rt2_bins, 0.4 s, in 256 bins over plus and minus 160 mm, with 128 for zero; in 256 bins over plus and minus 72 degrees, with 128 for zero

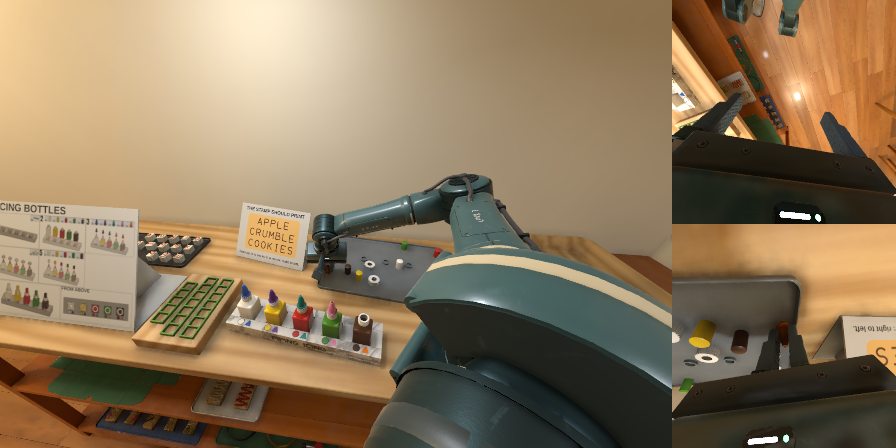R 465 -443 30, 25 -27 -93, 74 67 0, 13. L 316 156 280, 0 0 -100, 0 100 0, 110. Base. Head -48 31. Camera 90 -67 517, 57 -63 -52, -74 -67 0

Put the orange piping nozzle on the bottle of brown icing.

0 113 135 180 127 128 105 255 128 128 128 128 128 128 0 128 128 128 128 128
